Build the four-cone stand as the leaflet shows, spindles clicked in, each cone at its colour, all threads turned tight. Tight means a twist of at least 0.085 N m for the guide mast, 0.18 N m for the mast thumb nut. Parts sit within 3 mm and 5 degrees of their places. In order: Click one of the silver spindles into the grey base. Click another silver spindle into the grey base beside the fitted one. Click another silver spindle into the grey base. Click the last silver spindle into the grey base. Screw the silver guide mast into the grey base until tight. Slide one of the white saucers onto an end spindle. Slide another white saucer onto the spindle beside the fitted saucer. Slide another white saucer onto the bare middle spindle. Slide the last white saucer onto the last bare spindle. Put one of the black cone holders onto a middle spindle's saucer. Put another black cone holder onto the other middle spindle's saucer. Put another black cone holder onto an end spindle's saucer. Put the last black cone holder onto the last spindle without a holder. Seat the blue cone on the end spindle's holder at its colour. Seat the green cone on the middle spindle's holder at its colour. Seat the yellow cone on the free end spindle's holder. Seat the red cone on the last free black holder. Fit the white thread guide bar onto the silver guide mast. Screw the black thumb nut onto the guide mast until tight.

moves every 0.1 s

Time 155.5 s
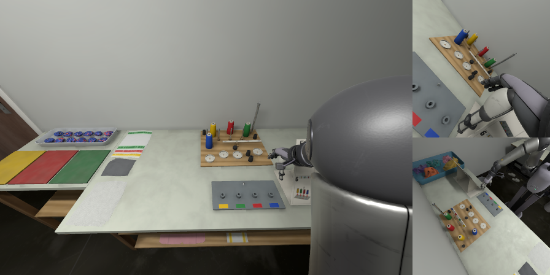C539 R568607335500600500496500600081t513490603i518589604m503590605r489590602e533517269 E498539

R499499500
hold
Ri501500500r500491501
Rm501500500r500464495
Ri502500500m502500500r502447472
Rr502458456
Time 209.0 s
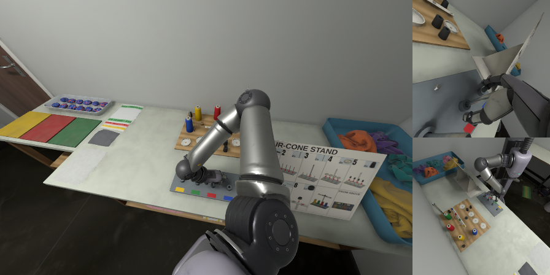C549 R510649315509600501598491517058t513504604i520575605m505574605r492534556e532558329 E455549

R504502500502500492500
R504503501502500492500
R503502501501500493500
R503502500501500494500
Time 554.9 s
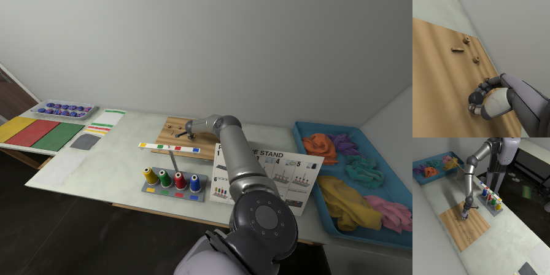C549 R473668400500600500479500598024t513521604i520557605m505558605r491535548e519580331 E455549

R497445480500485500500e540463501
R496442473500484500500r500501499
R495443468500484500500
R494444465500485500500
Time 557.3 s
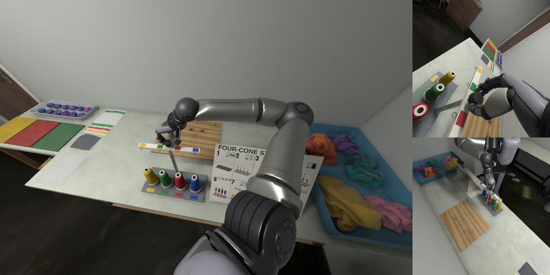C549 R463606336499600500406499534024t513521604i520557605m505558605r491536547e559562321 E455549

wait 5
R499500499
hold
hold
R497502500500500499500
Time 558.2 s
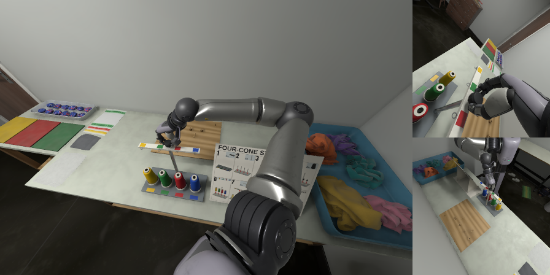C549 R463606336499600500406499534024t513521605i520557606m505558605r491536547e559562321 E455549

R496505500499500499500
R496507500
R497507500
R499507500
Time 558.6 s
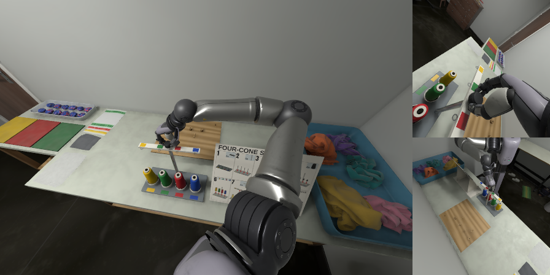C549 R462608336500600499406501534024t513521605i520557606m505558605r491536547e558561322 E455549

R499507499
R499505499
hold
hold
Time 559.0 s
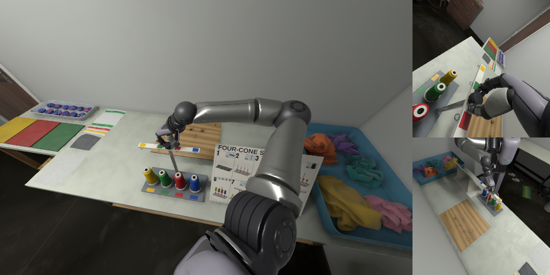C549 R461610336500600499406500534024t513521605i520557606m505557605r491536547e557561322 E455549

R499501499500512500500
R499501500500526500500
R499501500501543499500
R498501499501555499500
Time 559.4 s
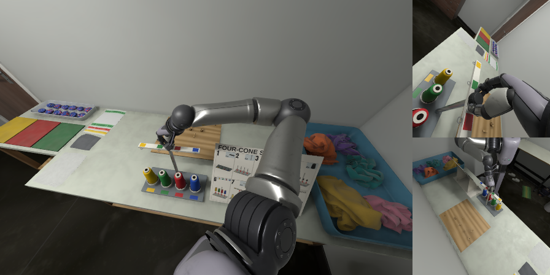C549 R461610336501600499417501556024t513521605i520557606m505557605r491536547e556559322 E455549

R498501500501564500500
R498501500502568501500e445467508
R499501500502570500500
R499501500502571500500
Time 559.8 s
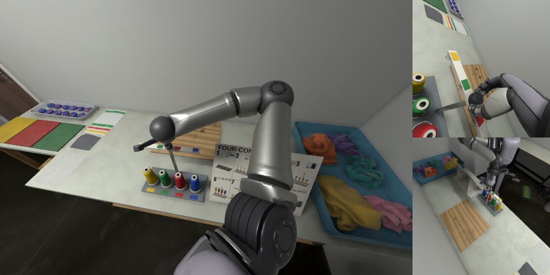C549 R461610337500600499480501598024t512521605i520556606m505557605r491536547e539548325 E455549

R499501500501571500500
R499501500501570500500
R499501499500570499500e445491492
R499501499500570499500e448486486
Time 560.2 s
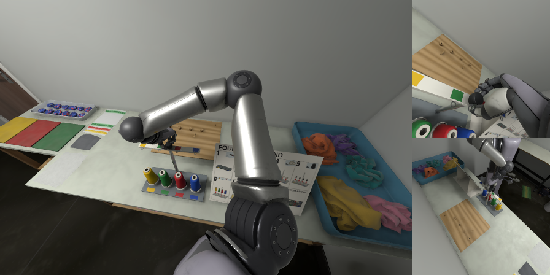C549 R462610337499600500559501580024t512521605i520556606m505557604r491536547e519543324 E455549

R499501499500571499500e453486483
R499500499501571500500
R499500499501571500500
R499501499500570500500
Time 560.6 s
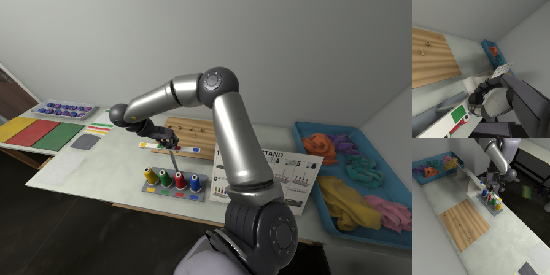C549 R462610337500600500600500509024t512521605i520556606m505558605r491536547e506540320 E455549

R499501499500570500500
R498501499500570500500
R498501499500570500500
R499501500500571500500
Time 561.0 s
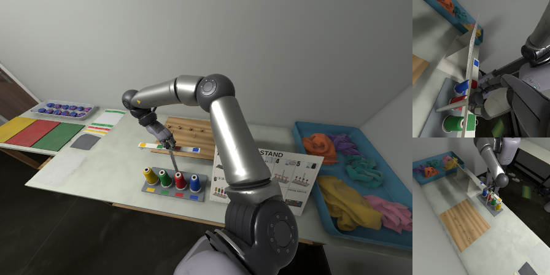C549 R462610337500600501574501433024t513521605i520557606m505558605r491536547e506545323 E455549

R499501499499571500500e536509512
R499501499499571500500e550516515
R499501499499571500500e560518512
R499500500500571501500
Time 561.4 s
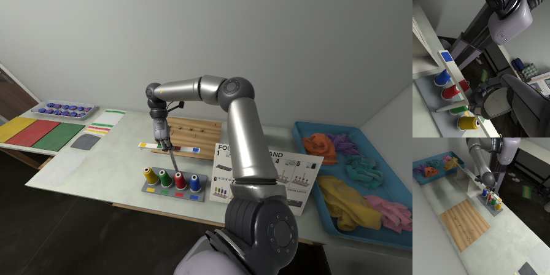C549 R462610337500600501500501400024t513521605i520557606m505558605r491536547e521549327 E455549

R498500500500571501500
R498500499500570501500
R498501500499570501500
R498501500499568501500
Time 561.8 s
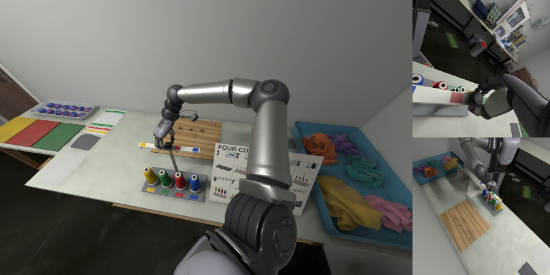C549 R462610337501600501426502433024t513521605i520557606m505558605r491536547e542549325 E455549

R498500499499558502500
R498500499500546502500
R498500499500529501500t502511497i499493498m499497500
hold
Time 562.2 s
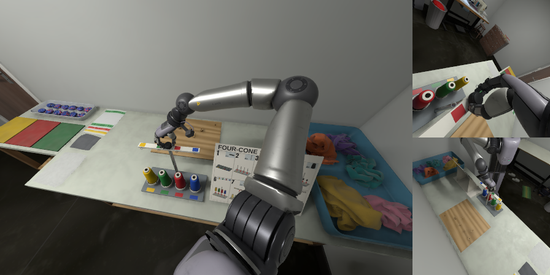C549 R461610336500600500401500486024t513521605i520557606m505557605r491536547e550543319 E455549

R498500500500505500500
hold
R499500500
hold
Rt501507499i499497499m500499500
Rt500501500i500499500m500499500
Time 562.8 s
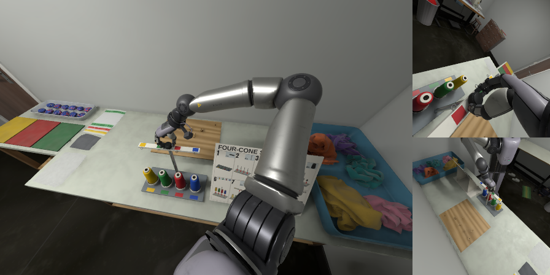C549 R461610336500600500400500491025t513519605i520557606m505557605r491536547e550542318 E455549

Rt500499500i500501500m500501500
Rt500497500i500503500m500503500
Rt500497500i500504500m500504500
Rt500496500i500506500m500505500r500499502
Rt500498500i500504500r500499504
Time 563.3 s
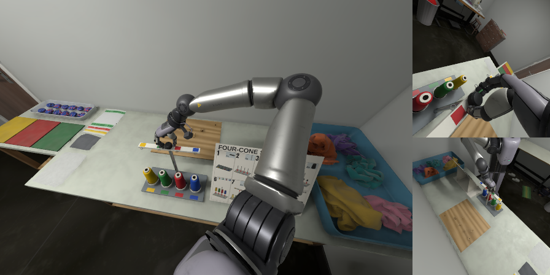C549 R461610337500600500400500491034t513515605i520562606m505562605r491535548e551542318 E455549

Rr500498505
Rt499500500m501501500r500499505
Rr500499504
R499500499500494500500t500499500i500501500m500502500r500500503
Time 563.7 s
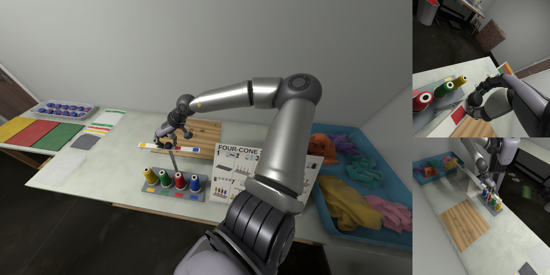C549 R461610336500600500400500490036t513515605i520563606m505563605r491534554e551542318 E455549

R499500499500482500500t500499500
R500500499500466500500m500501500
R500500500500449499500
R500499500500437500500
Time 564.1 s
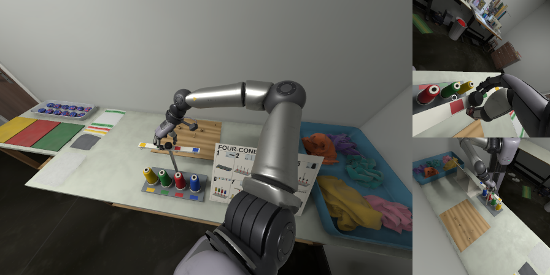C549 R462610337501600501414502449038t513514605i520564606m505565605r491534555e547548322 E455549

R499499499499431500500
R498499498499429501500
R498499498499428500500
R499499498499428500500
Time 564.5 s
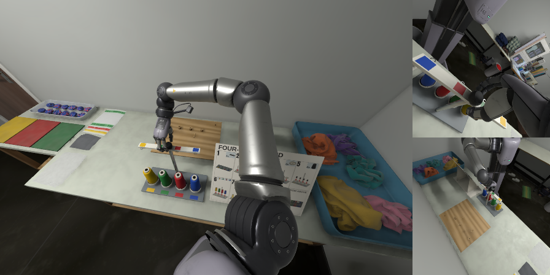C549 R461610337500600501481501402038t513514605i520564606m505565605r491534555e529551327 E455549

R500499498499428500500
R500499498500428500500
R500498498500428500500
R500498498500428499500e468491490
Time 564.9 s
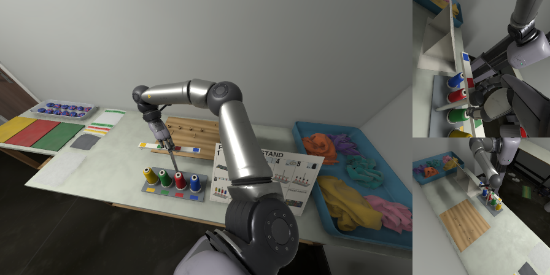C549 R462610337499600500563501422038t513514605i520564606m505565605r491534555e512551326 E455549

R499498498500428499500e473477484
R499499499500429499500e480467479
R500498499500429499500
R501498499500429499500
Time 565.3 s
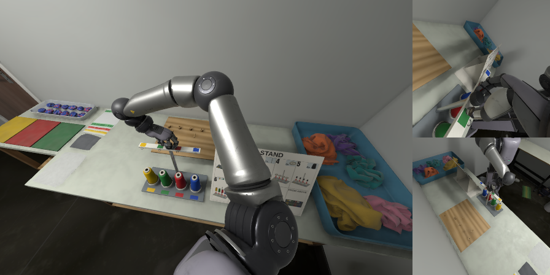C549 R462610337500600501600500497038t513514605i520564606m505565605r491534555e505542321 E455549

R501498499500428500500
R500499499500428500500
R500499498500428500500
R500499498500429499500
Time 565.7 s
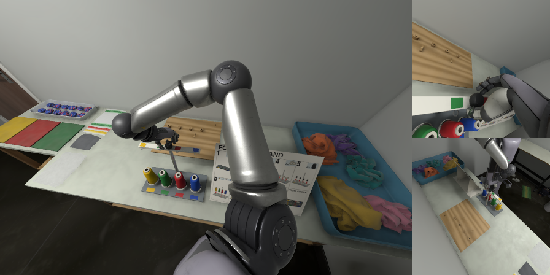C549 R462610337500600500567500574038t513514605i520564606m505565605r491534555e513537319 E455549

R500498498500429499500
R499498498500429500500
R499499498500429500500
R499499498500435500500e564526505
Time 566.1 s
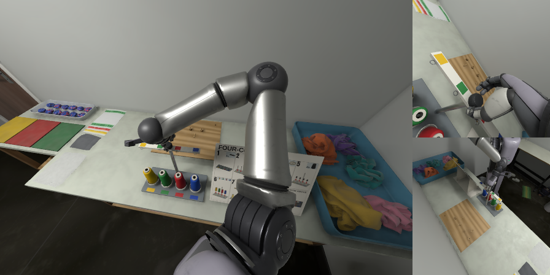C549 R461610337500600499489501599038t513514605i520564606m505565605r491534555e532538321 E455549

R500499498501445500500
R500499498501461500500
R499499499501478500500
hold
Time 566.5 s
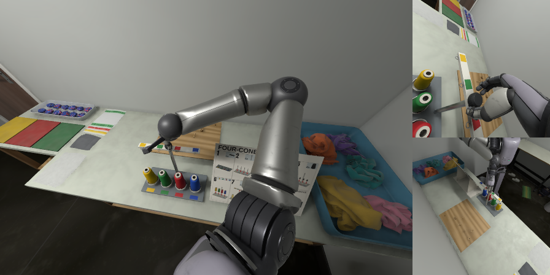C549 R461609336500600500448500585038t513514605i520564606m505565605r491534555e546546321 E455549

hold
hold
hold
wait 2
Rt500506500i500494500m500495500
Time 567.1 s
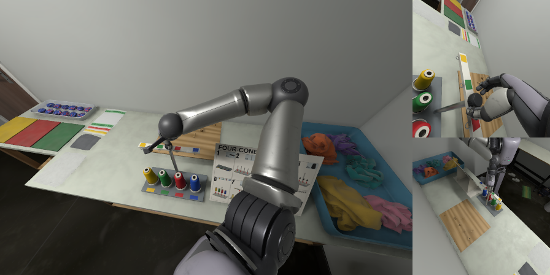C549 R461610337500600500447500585037t513514605i520564606m505565605r491534555e547546322 E455549

hold
Rt500506500i500494500m500495500
Rt500503499i499498499m500499499
Rt501513496i499494498m500495498r500500499
Rt501518495i499493498m500493498r500500497
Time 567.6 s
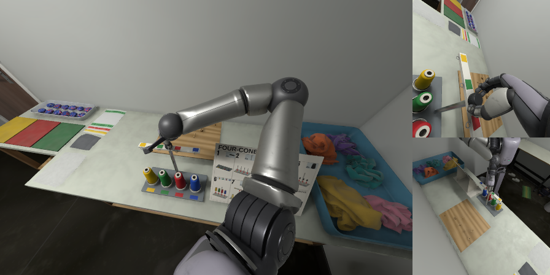C549 R461610337500600500447500585026t513519604i520557605m505559604r491534555e547546322 E455549

R499499499500506500500t501518495i499493498m500494498
R499499500500518500500t502523492i499490497m500492497r500500498
R499499500500534500500t502525491i499489497m499491497r500500498
R499499500500550500500t503526491i498487497m499489497r500500498
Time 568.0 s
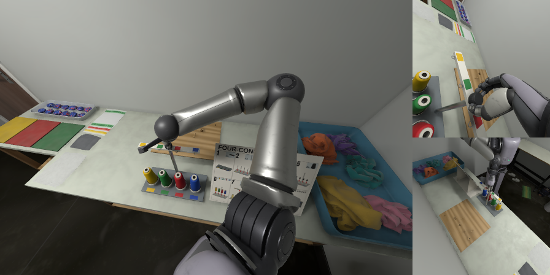C549 R461610336500600500463500593023t512521604i520556605m505557604r491534552e542543322 E455549

R500499500500562500500t503524492i498488497m499490497r500500498
R500499500500569500500t503521493i498491497m500492497r500501498
R501499500500571499500t502516496i499494498m500495498r500501498e440493497
R501499499501571499500t502511497i499496499m501497499r500501498
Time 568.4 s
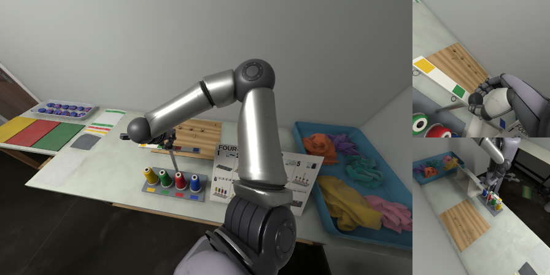C549 R462610337500600499539501592023t512521604i520556605m505557604r491535549e523536321 E455549

R500499499501571499500t502508498i500497499m500499499r500501498
R500500499501571500500t502506499i500498500m500499500
R500499498500571500500t502507499r500501500e467508496
R500499498500571500500t502511498i499495499m500496499
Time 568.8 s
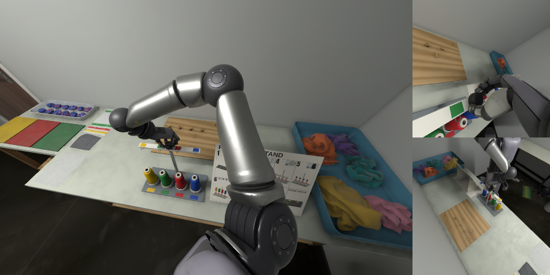C549 R462610337500600500595500531025t512520604i520557605m505558605r491536547e508539320 E455549

R500499499500571500500t503515496i499493498m500494498
R500500499500571500500t503513497m500495498
R500499499500571500500m500494498r500500499
R500499499500571500500t502511498
